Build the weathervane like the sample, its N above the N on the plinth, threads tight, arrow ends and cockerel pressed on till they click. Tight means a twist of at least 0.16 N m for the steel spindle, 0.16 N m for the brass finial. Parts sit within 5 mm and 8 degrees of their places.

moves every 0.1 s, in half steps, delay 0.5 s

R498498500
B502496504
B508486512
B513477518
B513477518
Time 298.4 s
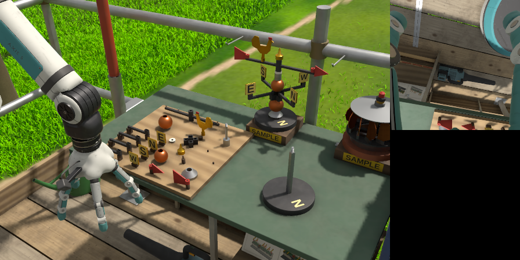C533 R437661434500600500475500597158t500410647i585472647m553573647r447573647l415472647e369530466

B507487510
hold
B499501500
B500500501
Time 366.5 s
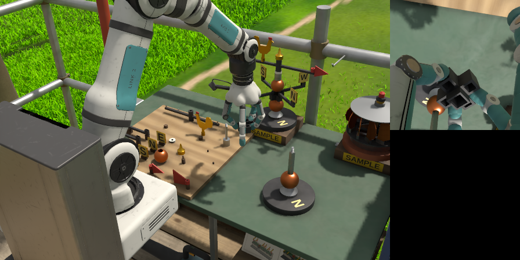C533 R534671522503600503598496518034t500475646i589471645m514520645r485521646l411471645e471552459

R542508457500496498500
R525516472500496498500
R509518486
R501516496m495490495r507489494
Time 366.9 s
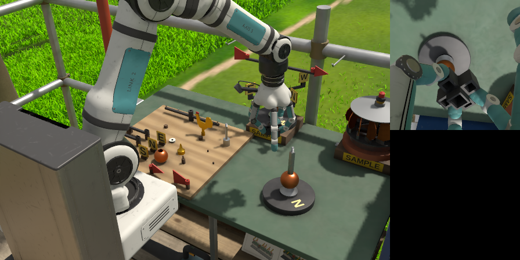C533 R551665505503600504597496525034t500475646i589471645m514520645r485521646l411471645e475552453

hold
hold
hold
hold
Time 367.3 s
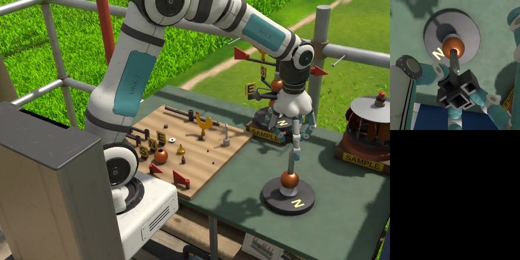C533 R560667497503600503596496528034t500475645i589471645m514520645r485521646l411471645e479553452

R498498498
R496498501
hold
hold
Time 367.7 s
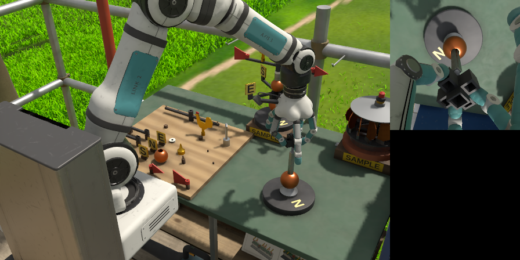C533 R560669497504600503596496528034t500475646i589471645m515520645r485521646l411471645e480554452

hold
R500502498
R500506498500498502500
R500508498500496502500
R500508498502496500500
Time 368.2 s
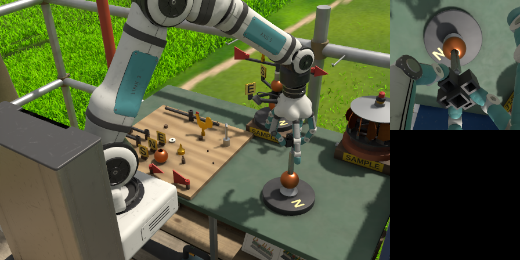C533 R560669497504600503596496528034t500475646i589471645m515520645r485521646l411471645e480554453

R500510498
R498510498
R498510498
R500510498
R500510498
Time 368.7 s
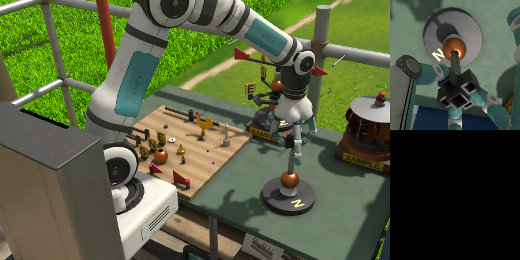C533 R560671497503600503595496530034t500475646i589471645m515520645r485521646l411471645e481554453

R498508498
R498508498
R500510498m494491496r506488494
R500510498
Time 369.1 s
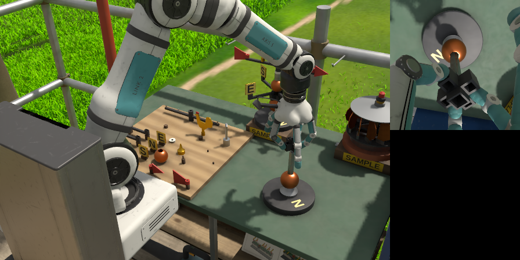C533 R560673497503600504595496530034t500475646i589471645m515520645r485521646l411471645e482555453

R498508498
R498506498
hold
hold
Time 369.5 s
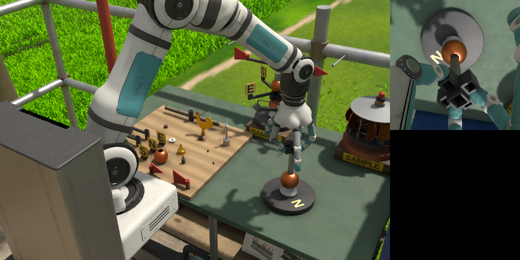C533 R560676497503600504595496530034t500475646i589471645m515520645r485521646l411471645e483556454

hold
R500512498
R500528498
R500540498
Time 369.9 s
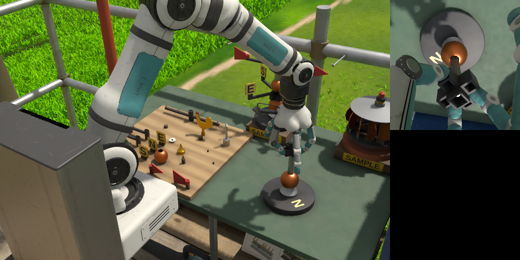C533 R560678497503600504595496530034t500475646i589471645m514520646r485520646l411471645e484556454

R499546496500500500500
R498548498
R498544498
R500532498
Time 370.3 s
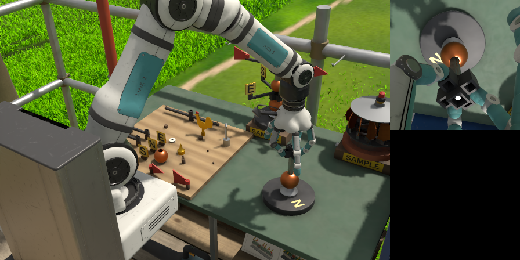C533 R560681497503600504595496530034t500475646i589471645m514520646r485520646l411471645e485557455

R500522498
R500514498
R498512498
hold
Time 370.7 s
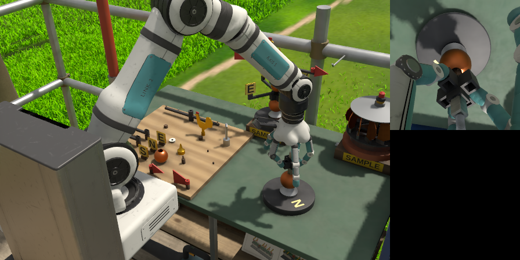C533 R560690497503600504595496530034t500475646i589471645m514520646r485520646l411471645e489560457

hold
hold
R500500498t500510495m496493496r505491495
Rt500504499m499498499r502497499
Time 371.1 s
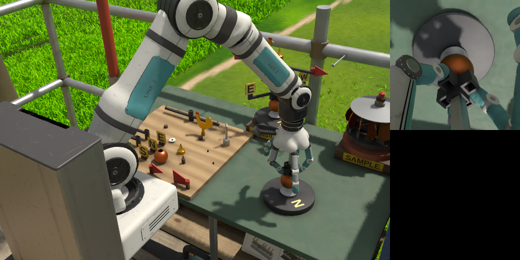C533 R560695497503600504595496530034t500475646i589471645m514520646r485520646l411471645e492562459

Rt500499500m500501500r500501500
Rm500501500
Rm500501500r499501500
Rt500499500m501501500
Rt500497500m502502500r498502500
Rt500492500i508497496m505507500r495506500l492498496
Ri513496493l487496492
Ri513496492m503505501l487496492
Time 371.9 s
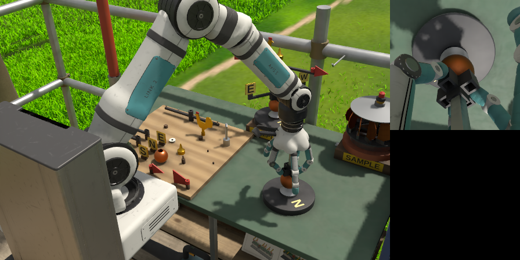C533 R560696497503600504595496530038t500473646i589471645m516521646r484522646l411471645e492563459

Ri513496491r499502501l487496491
Ri511496492l490497492
Ri508497493l491497493
Rt500500501i505498496
Rl497499497
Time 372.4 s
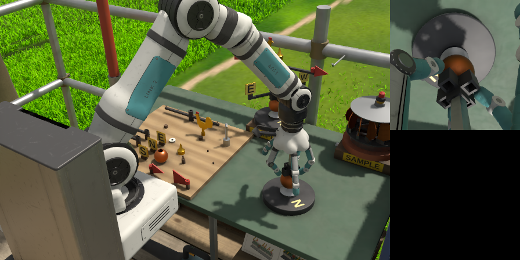C533 R560696497503600504595496530052t500466646i598468640m520527646r480527646l402468640e492563459

R498498498m501500500
R498484498l499500499
R500464498l498499498
R500436498l498499498
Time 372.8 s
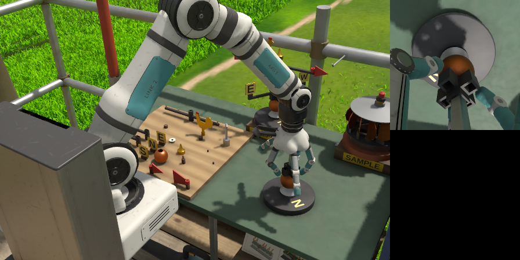C533 R560696497503600504595496530054t500465646i610464631m520528647r479528647l389464631e492563459

R500418498l497499497
R498416498
R496426499
R492444502
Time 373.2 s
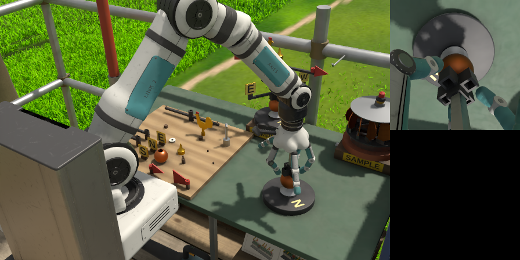C533 R560693497503600504595496530054t500465647i612463629m521528647r479528647l390465632e491562459

R483460506500498500500l497499497
R457474517498494500500
R428482529498490500500
R404492540500488500500
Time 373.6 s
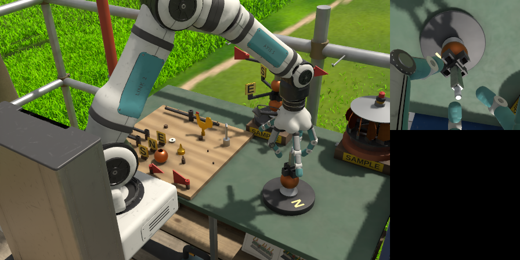C533 R560675497503600504595496530054t500465647i612463629m521528647r479528647l390464631e482555454

R391498545500486500500
R385502548498486502500
R385506548498486502500
R385510548500486502500
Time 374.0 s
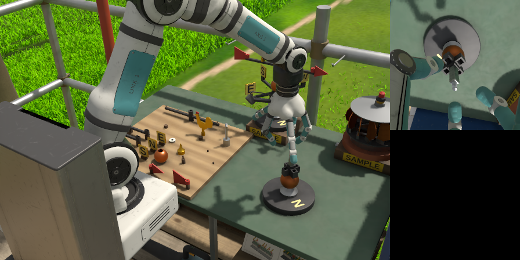C533 R551669501503600503594496534054t500465647i612463629m521528647r479528647l389464631e475551452

R387512546500486502500
R387512546500486502500
R387514548500486502500
R387516548500486502500
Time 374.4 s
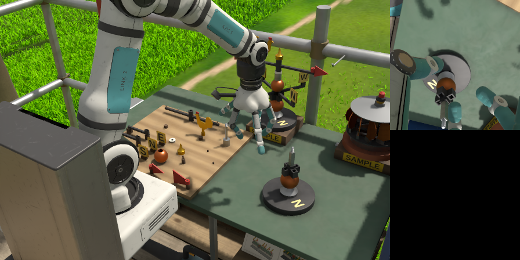C533 R526669511503600502590497544054t500465647i612463629m521528647r479528647l389464631e463548451

R387518548500486502500
R389520547500486502500
R389522547500486502500
R387524548498486502500
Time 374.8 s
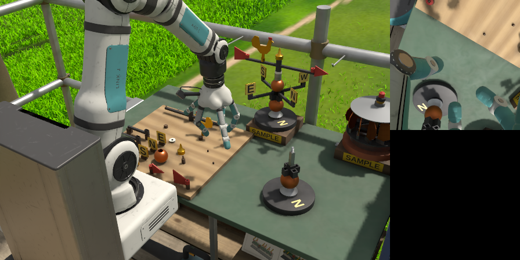C533 R502672522502600502585497553054t500465647i612463629m521528647r479528647l389464631e456546452

R387524548498486502500
R389526547500486502500
R389528547501486504500
R391530547501486504500
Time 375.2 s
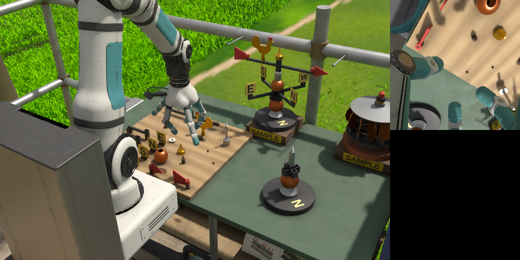C533 R477676532502600501578497562054t500465647i612463629m521528647r479528647l389464631e451547456

R391532547500486502500
R391536547500486502500
R393540546500486502500
R401544543500488502500
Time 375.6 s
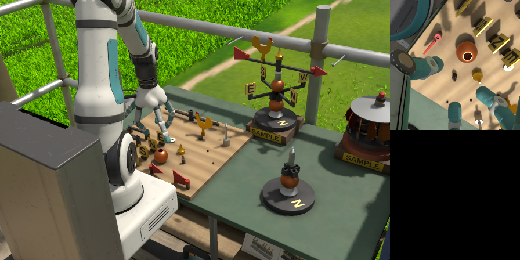C533 R452682543502600500571499570054t500465647i612463629m521528647r479528647l389464631e446550466

R412548539500488502500
R431548531501490504500
R451546520501494504500
R473536510
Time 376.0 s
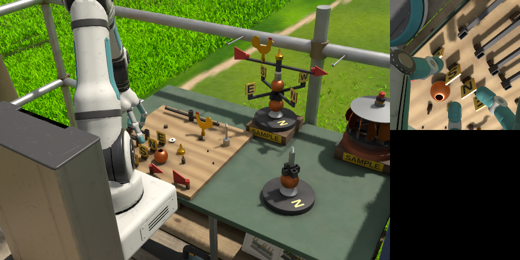C533 R431688551501600500565499576054t500465647i612463629m521528647r479528647l389464631e440554475

R488526502
R496512499
R500502498502498500500
hold
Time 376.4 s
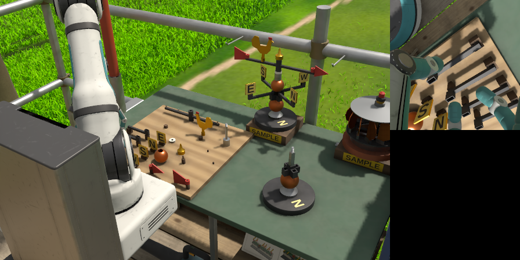C533 R414699559500600499558500581054t500465647i612463629m521528647r479528647l389464631e431563487

hold
hold
hold
hold
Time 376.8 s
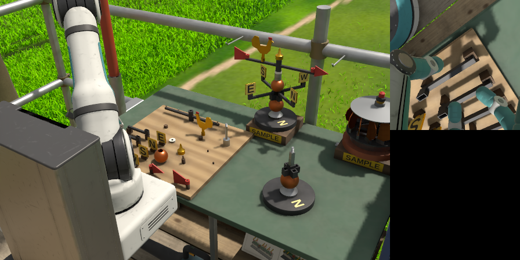C533 R411704560500600500557500582054t500465647i612463629m521528647r479528647l389464631e429567491

R504498497
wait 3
R499504496t500504500m497497500r503497500l498499498
R499510496t500508500m495494500r505494500
R499514496500502500500t500511500m494492500r506492500
R500516498t500511500m493491500r507491500l499500499
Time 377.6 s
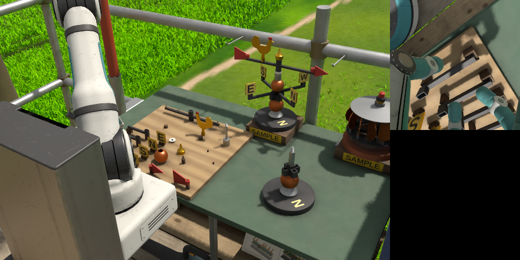C533 R412703560500600500557500582054t500465647i612463629m521528647r479528647l389464631e429567491

R500520498t500506500m496495500r504495500
R500522498t500505499m496495499r504495499
R500518498t500503499m498498499r502497499
R501514496t500508496i498501502m496494497r504494497l501500500
R501512496t500501500i500500499m499498500r501498500l499499498
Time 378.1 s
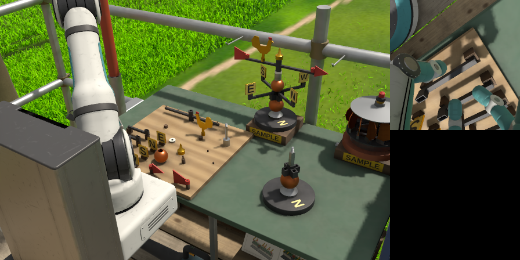C533 R411706560500600500558500582038t500474647i612463629m516522647r484522647l387463629e428568492

R502510498t500504498i499500501m498497498r502496498l499500499
R500508500t500497502i502500498m501501501r499501501l496499496
R500506498i501500499l498499498
hold
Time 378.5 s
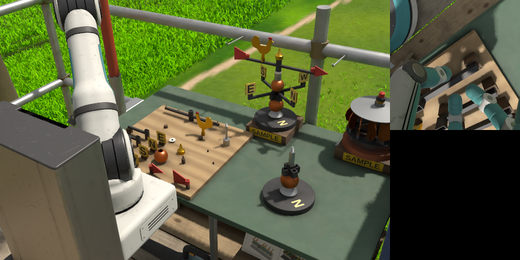C533 R411710560500600500558500582025t500480646i612463629m512517647r488517647l389464631e428570494

Ri503499497
Ri504499496
Rl496499496
Rt500502500i502499498m499500500r501499500l495499496
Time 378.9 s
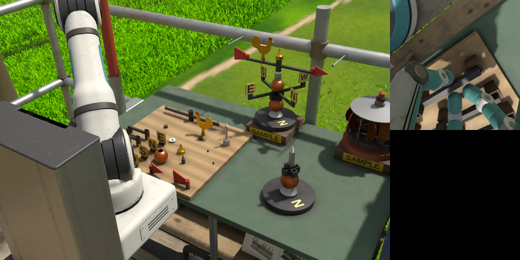C533 R411713560500600500558500582019t500483646i612463630m511515645r490514646l391465633e427572496

Rt500505500m498497500r503497500
Rt500505500
Rt500505500m498497500r503496500
Rt500505500m497497500r503496500
Rt500505500m497497500r503496500
Rt500505500m497496500r503496500
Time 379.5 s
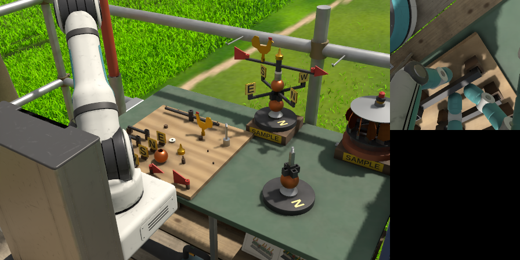C533 R411713560500600500558500582021t500482647i610464631m511515646r489515646l391464632e427572496

Rt500500499m497496500r500500499
Rm498497500
Rt500508495i501500499m497495496r504494496l499500499
Rt500515492i498501502m494492493r508489493l502501502
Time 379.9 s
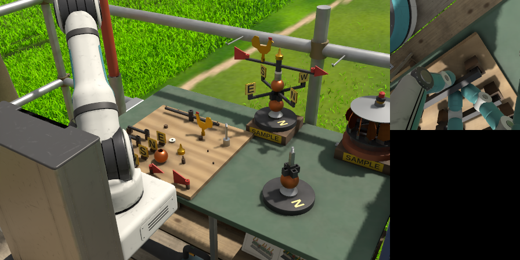C533 R411713560500600500558500582011t500488647i611464631m509512646r492511647l389464631e427572496

Rt500519489i495502505m492489491r510486491l505502505
Rt500517490i493502506l507502506
Ri493502506l507502506
Ri494502504r508486491l506502504
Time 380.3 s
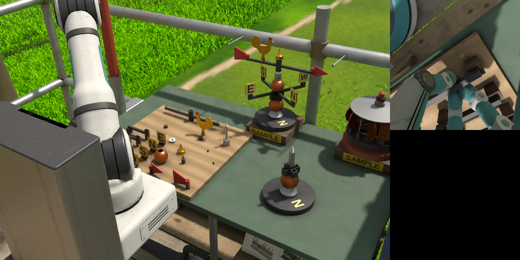C533 R411713560500600500558500582008t500488647i611464631m507510648r493510647l389464631e427572496

Ri496501503l504501503
Ri496501503l504501503
R502496498i495502503l505501503
R502482498i499501501l501500501
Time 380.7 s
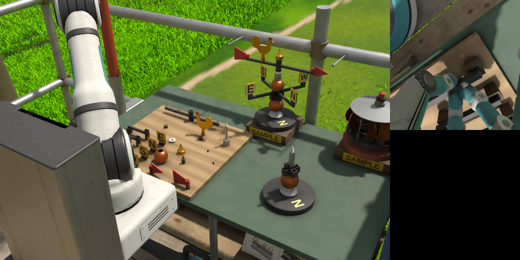C533 R411713560500600500558500582005t500491646i607465635m507509646r494509646l393466635e427572496

R500466498
R500454498i499500500r508485490l501500500
R503448495i500499500l501500500
R518450490500496500500i500499500l501501501
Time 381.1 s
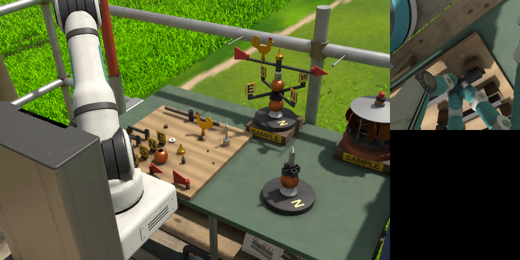C533 R411713560500600500558500582005t500491646i600467640m507509646r494509647l400467640e427571495

R540454484500492500500i498501501l504501502
R568456474500488500500i500501500l503501502
R590456463500486500500t500516491m492488492l501500500
R604456458500484500500i499500501l501501500
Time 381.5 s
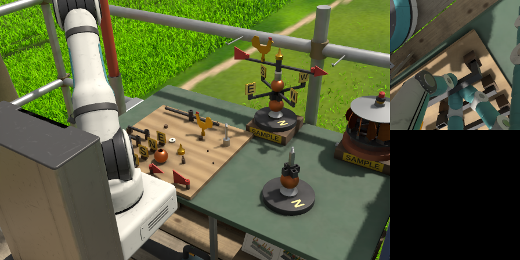C533 R411705560500600500558500582005t500491646i598468641m507509646r494509647l402468641e429567491

R610458457500482500500
R612462457500480498500t500516490i499500501r508485490l503501502
R611466455498480498500i502499499l504501502
R613466454498480498500
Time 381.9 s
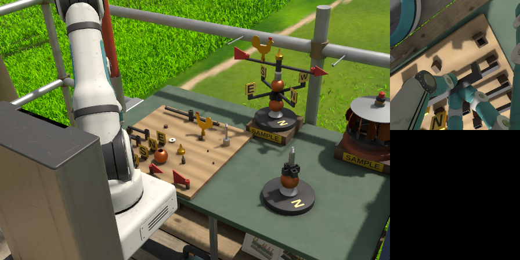C533 R420697557500600500553500585005t500491646i597469642m507509646r494509647l405469643e433561485

R614466456500480498500
R614468456500482498500
R614470456500482498500
R615472456500480498500
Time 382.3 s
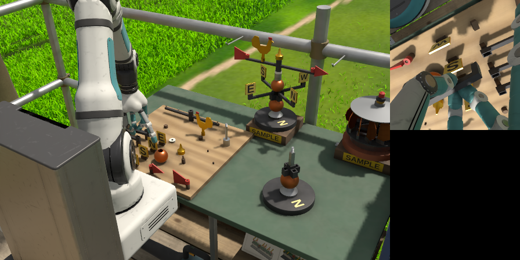C533 R446687548500600501540500592005t500491647i597468642m506509646r494509647l407470643e446552471

R615472454500480498500
R615472456500480498500
R615472456500480498500
R615474456500482498500
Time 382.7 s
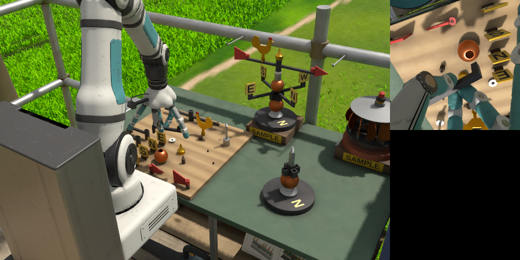C533 R471680539499600500526500597005t500491647i599468640m506509646r494509647l410471645e452549462

R617476455498482498500
R617476455498480498500i499500500m493489492r508484489l501500500
R617476455500480498500
R615478456500480498500i498501501
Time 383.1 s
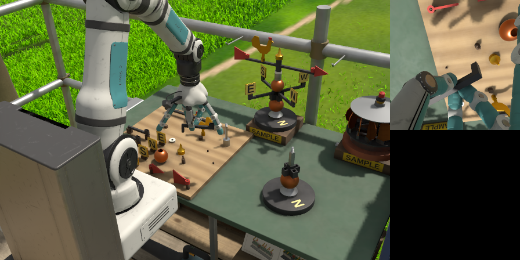C533 R496674529499600501511500599005t500491647i599467640m506509646r494509647l410471645e458548457

R617480455500480498500i496502502m494489492
R617482455500480498500i495502503
R615484456500480498500
R612488457500482498500i496501502
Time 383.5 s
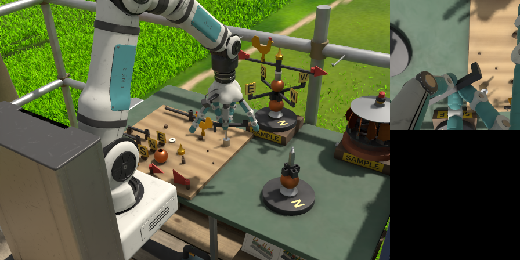C533 R518669522499600500498500600005t500491647i599468641m506509646r494509647l410471645e463549456

R604492458500484500500
R588498463500484500500
R570506471500488498500i498501501r508484489
R545516482500492498500
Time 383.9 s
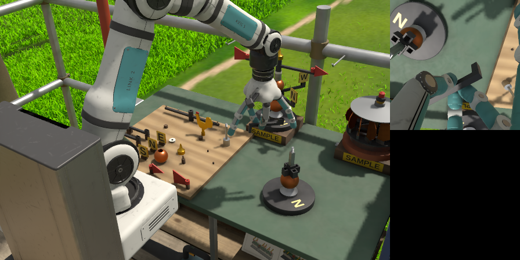C533 R546664511500600500481500598005t500491647i594469643m506509646r494509646l411471645e476553456

R522528489500496498500
R507546494
R500560498
R498566500
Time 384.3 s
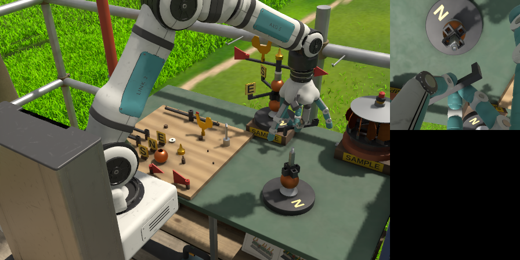C533 R568663503499600500469499595005t500491647i591470644m506509646r494509646l411471645e488559457

R498562498
R498546498
R498530498
R498514498
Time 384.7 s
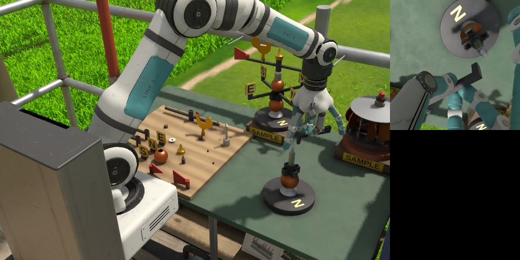C533 R573671502499600500467500594005t500491647i590471645m506509646r494509646l411471645e492563459

hold
hold
Ri499500500m495489493r508483488
hold
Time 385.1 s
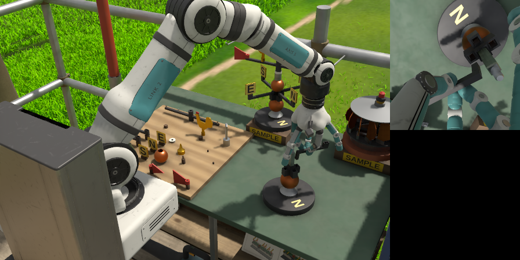C533 R573683502500600500467500594005t500491647i590471645m506509646r494509646l411471645e496566460

hold
R496498499
hold
hold
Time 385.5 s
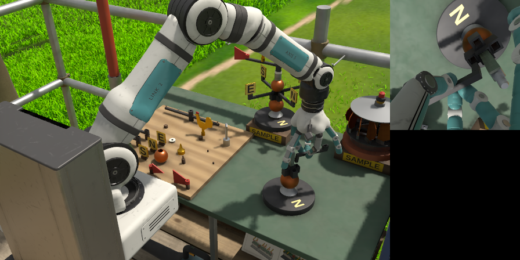C533 R573685502500600500467500594005t500491647i590471645m507509646r494509646l411471645e496566461

hold
R500500498500500498500
R498502498499498496500
R498502500497498495500
